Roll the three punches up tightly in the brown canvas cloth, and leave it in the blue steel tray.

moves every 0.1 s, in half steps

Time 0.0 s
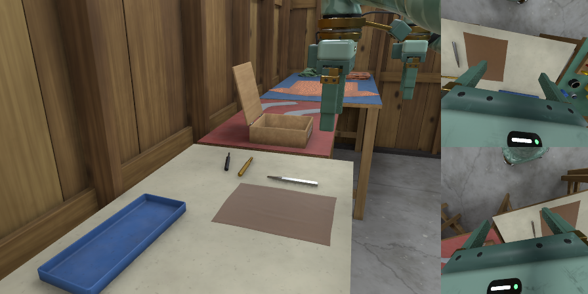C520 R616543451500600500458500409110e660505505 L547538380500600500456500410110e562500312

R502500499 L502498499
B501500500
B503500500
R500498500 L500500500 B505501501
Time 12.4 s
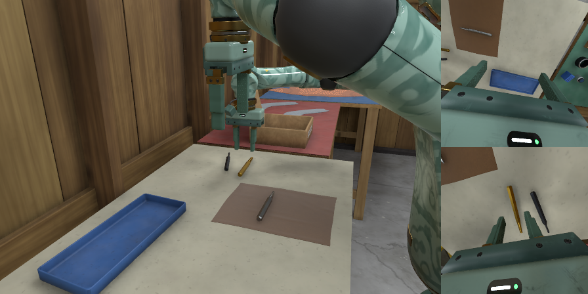C520 R518591488500600500406500535041e587536509 L504538385500600500460500408110e522499318

R499500498
hold
hold
hold
R503524501500498500500
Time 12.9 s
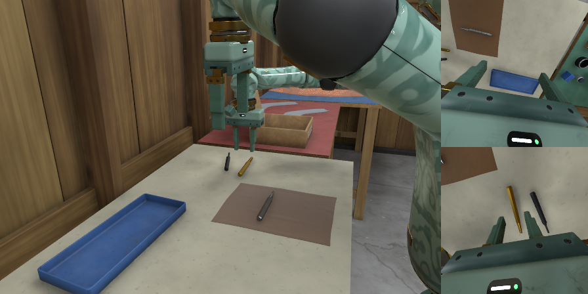C520 R517591487500600500406500535041e586536509 L504538385500600500460500408110e522499318

R502550506
R501562508500498500500e502542499
R500558506
R501544504
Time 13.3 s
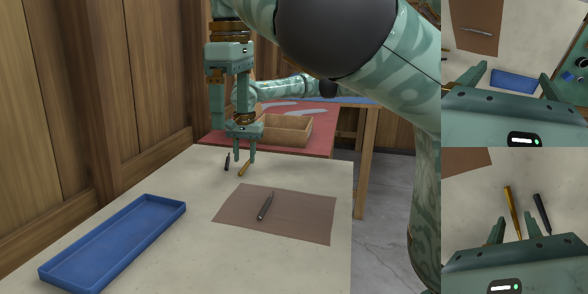C520 R518603489500600500406500534041e587543508 L504538385500600500460500408110e522499318

R501528502
R502514499
hold
hold
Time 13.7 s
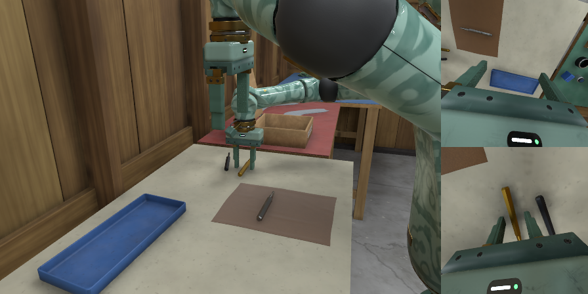C520 R518607489500600500406500534041e587546508 L504538385500600500460500408110e522499318

R501498502500498500460
hold
R502498499500500500500
hold
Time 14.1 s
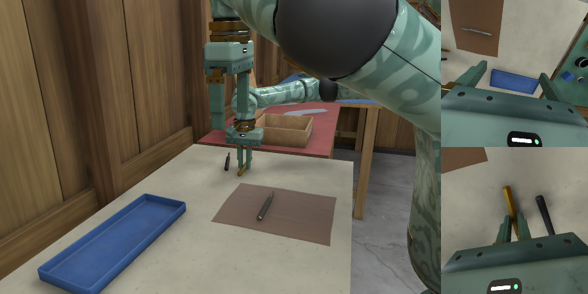C520 R518607489500600500406500533014e587545508 L504538385500600500460500408110e522499318

R502494499
R501468497
R500440489
R501438457
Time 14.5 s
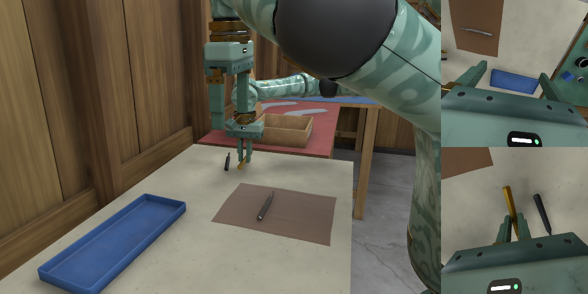C520 R518599487500600500406500533014e587542509 L504538385500600500460500408110e522499318

R502454420500502500500
R502476397
R503494388499504498500
R503502388
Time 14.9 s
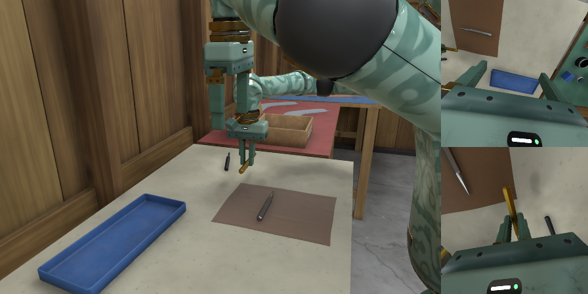C520 R518596465500600500407500536014e581540503 L504538385500600500460500408110e522499318

R503502388500502500500
R503500388500502500500e457516448
R503500386500504500500
R501508389
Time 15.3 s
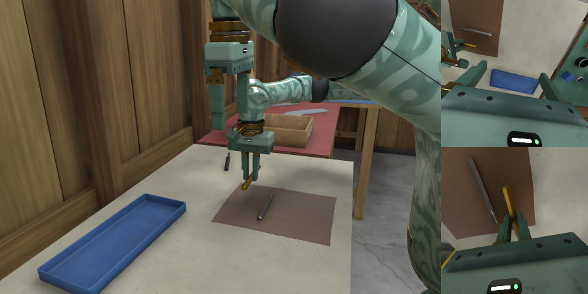C520 R518596441500600500407500538014e572542492 L504538385500600500460500408110e522500318

R502518397
R502534431
R502546465
R501544491498502501500
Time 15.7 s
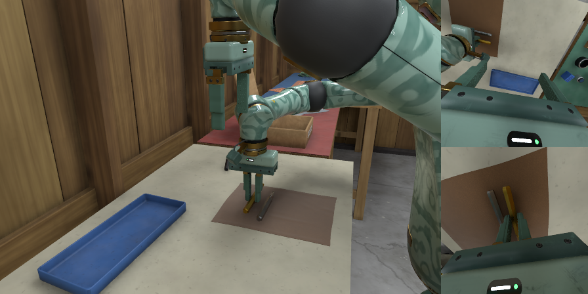C520 R518604428501600500407500538014e566547482 L504538385500600500460500408110e522499318

R502528499
R500512500
hold
R502500499
hold
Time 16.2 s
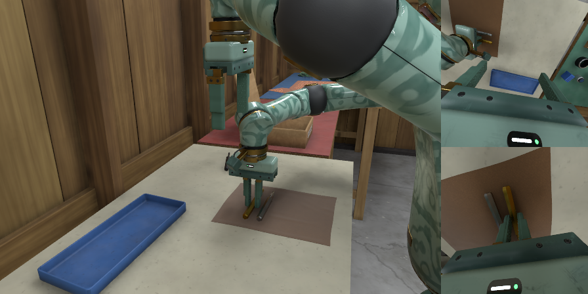C520 R518607428500600499408500538014e567550482 L504538385500600500460500408110e522499318

R503500501500500500515
R503500501502500499507
hold
hold
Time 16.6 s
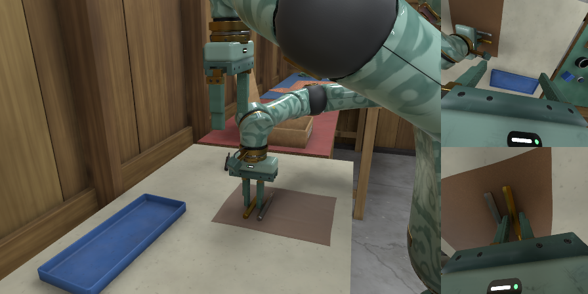C520 R518607428500600500408500538021e567549482 L504538385500600500460500408110e522500318

R500494500
R499466503
R498438511498498501503
R491436546498494501500
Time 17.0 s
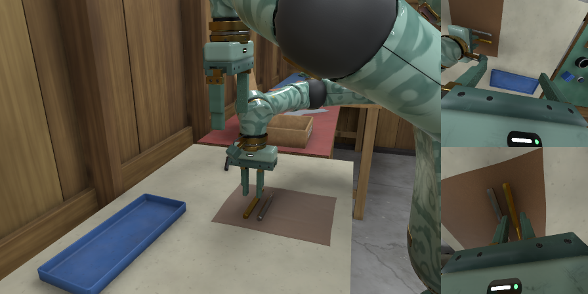C520 R518599430500600500407500537024e567545483 L504538385500600500460500408110e522500318

R486450582500490500503e520468544
R479470606500488500500
R476486613500488500503
R477492615500486500500
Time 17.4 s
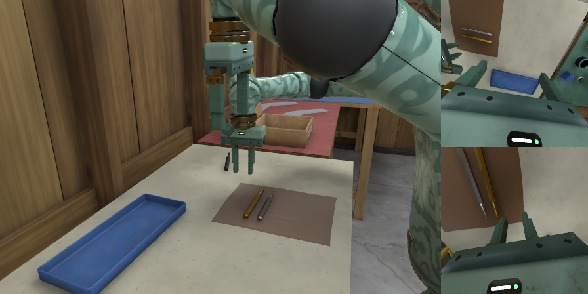C520 R513593453500600499404500529030e572540493 L504538385500600500460500408110e522500318

R477492615500484500504
R477492615501484502500
R477494615501486502503
R477494615503486501500
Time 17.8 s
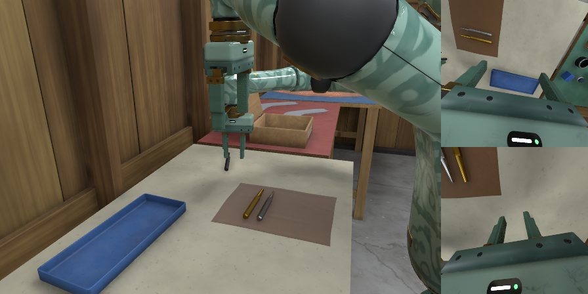C520 R508592478500600499402500518037e577536499 L504538385500600500460500408110e522500318

R476492613503488501503
R479492604500488500500
R481492588500490500500
R489496551503494501500
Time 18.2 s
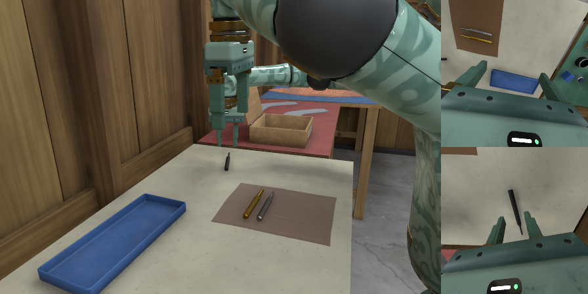C520 R504591499501600499400501510040e576534498 L504538385500600500460500408110e522500318

R497498516
hold
hold
hold
hold
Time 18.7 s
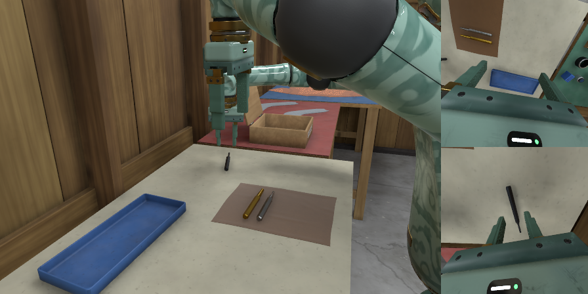C520 R504591500500600500400500509040e576534498 L504538385500600500460500408110e522500318

R501524502
R502550506500498500500
R502562506
R502558506500498500500
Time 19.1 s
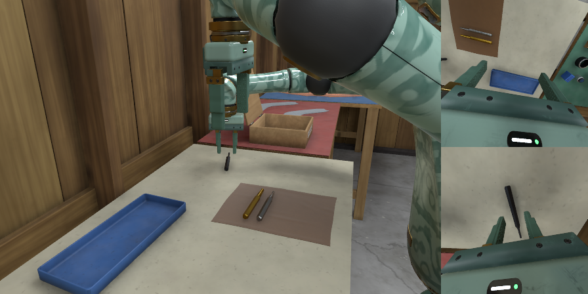C520 R504600501500600500400500509040e576539498 L504538385500600500460500408110e522500318

R501544504
R501528502
R503514501
hold
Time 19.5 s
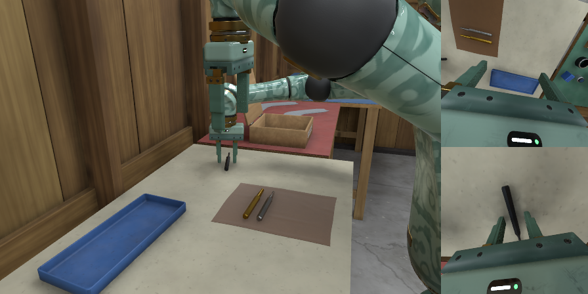C520 R504607501501600500400501508040e576542497 L504538385500600500460500408110e522500318

hold
hold
R500498500500500500460
hold
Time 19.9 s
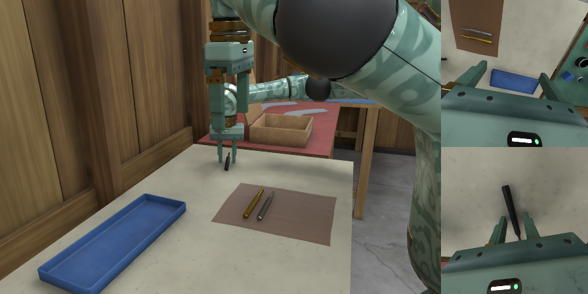C520 R504607501500600500400500508018e576542497 L504538385500600500460500408110e522500318

hold
hold
R501480497
R502446493
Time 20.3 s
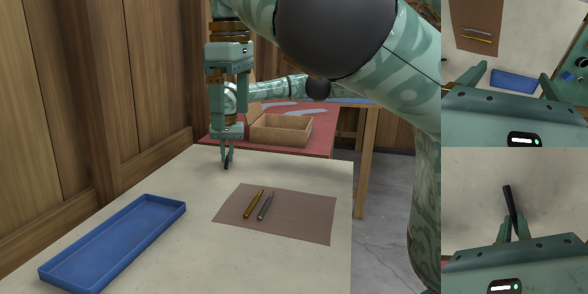C520 R504605501501600500400501508014e576542498 L504538386500600500460500408110e522500318

R505432466500504500500e508472510
R510448424500510500500
R514474393500514500500
R513490380499514498500
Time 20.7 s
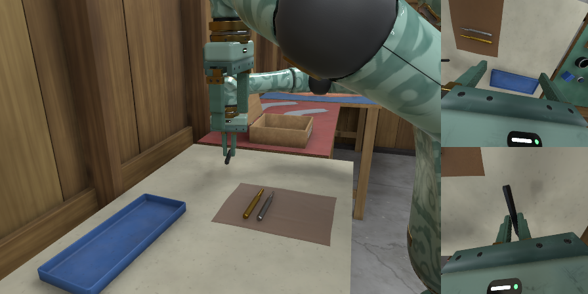C520 R506595484500600501401500515014e577537499 L504538385500600500460500408110e522500318

R514498377499516498500 L496516500500514500483
R514502376500518500500 L487548499500542500500
R514502376498518501500 L478580499500566500477
R514502376497516499500 L472602500500582500500
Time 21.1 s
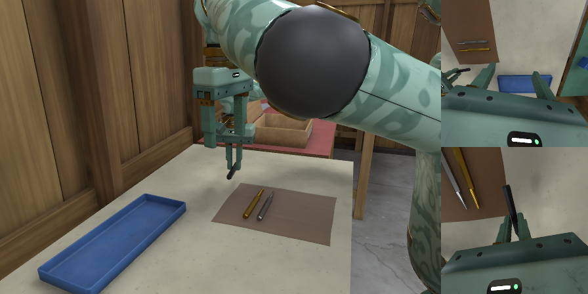C520 R508596458500600500404500528014e572539494 L501550386500600499431500428077e518508318

R514502376499516498500e467518446 L468612499501590502483
R514504377500514500500 L467614497501596502500
R512520395500512500500 L468614499500598500483
R507544431500508500500 L468614499500594500500
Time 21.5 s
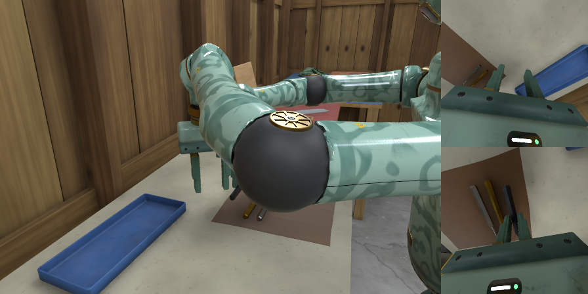C520 R511599434500600500407500537014e566543482 L493575385501600499400501490043e513530318

R503554467 L470610500503586501484e500610506
R502542489 L473600502503576501500
R503522497 L480572499501554502500
L491532499501526502500
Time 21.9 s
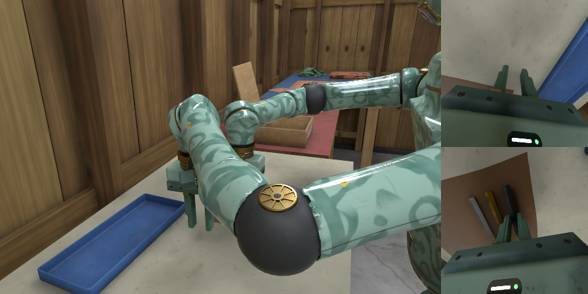C520 R511607431500600500408500538014e565548479 L488593385501600500407501537027e514550320

R503500501
hold
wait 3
L503498501
hold
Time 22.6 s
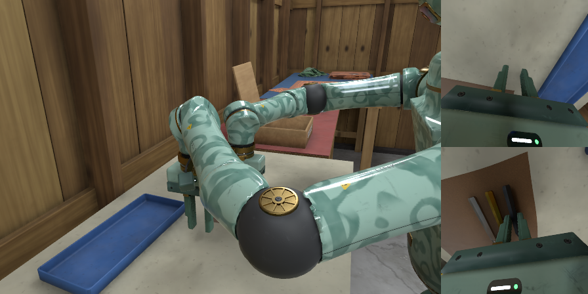C520 R511607431500600500408500538014e565548479 L488593386500600500408500538027e514551319

hold
hold
R500502500500500500514
R500502500500500500507
hold
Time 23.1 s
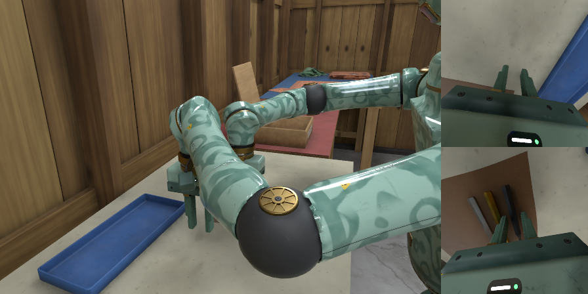C520 R511607431500600500408500538025e565549479 L488593386500600500408500538027e514551320

hold
R502484499
R503460501
R503444518 L507498519
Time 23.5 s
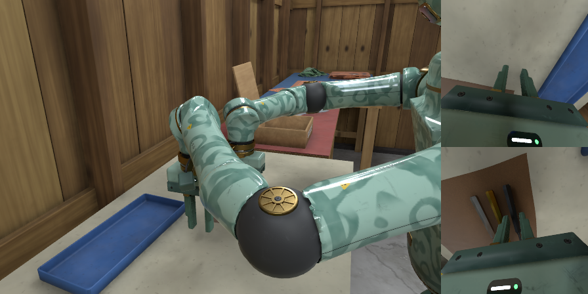C520 R511603432500600500407500538021e565546479 L488593386500600500408500538027e514551320

R505442547 L515502552
R506456574500500500503 L524506587
R508480591 L530506610
R508496591500500500504 L534506615
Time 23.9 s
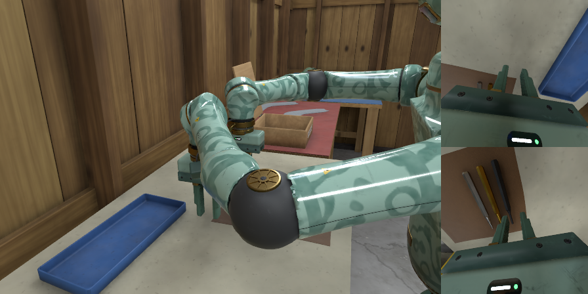C520 R512595446500600500408500538024e570540489 L492594402501600500408501538027e512551334

R508500580e532504546 L531508606
R506498556 L522504577
R503500526 L511500536
hold
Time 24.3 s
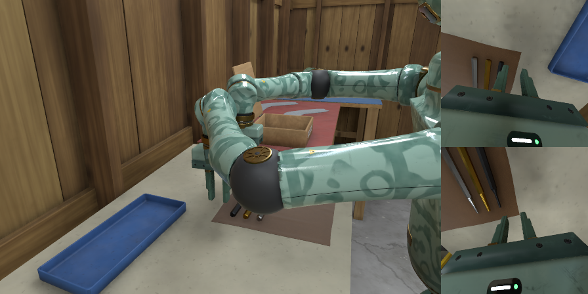C520 R513595458500600500407500538026e574540496 L497595418500600499407500538027e513550349

L501500497
hold
hold
hold
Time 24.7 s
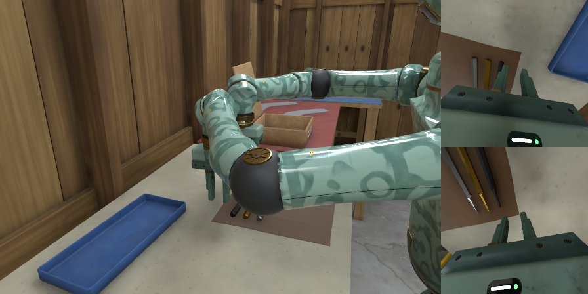C520 R513595458500600500408500538026e574540496 L497595418500600500407500538027e513551349

R499530496 L499528496e506526500
R497558492 L496556495e510544498
R498560494 L496558495
R499540498 L499540498
